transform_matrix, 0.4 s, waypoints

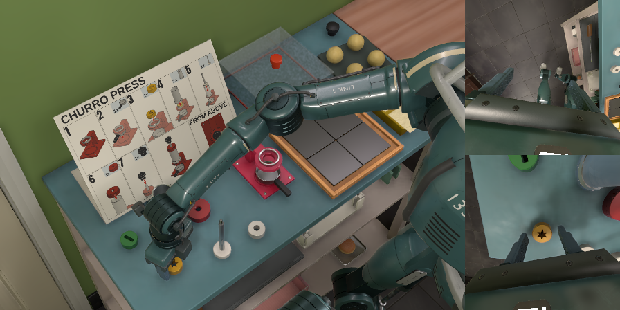R 586 -88 25, 0 0 -100, -55 -83 0, 60. L 387 228 263, 0 0 -100, 0 -100 0, 110. Base. Camera 497 507 1242, -4 -58 -81, -100 8 0
right matrix: 0.833 -0.554 0.000 0.586 -0.554 -0.833 -0.004 -0.088 0.002 0.003 -1.000 0.025; gripper: 0.060
left matrix: 1.000 0.002 0.001 0.387 0.002 -1.000 0.000 0.228 0.001 0.000 -1.000 0.263; gripper: 0.110
base: 0.000 0.000 0.000

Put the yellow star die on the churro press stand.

right matrix: 0.833 -0.553 0.002 0.586 -0.553 -0.833 -0.003 -0.088 0.004 0.001 -1.000 0.022; gripper: 0.020
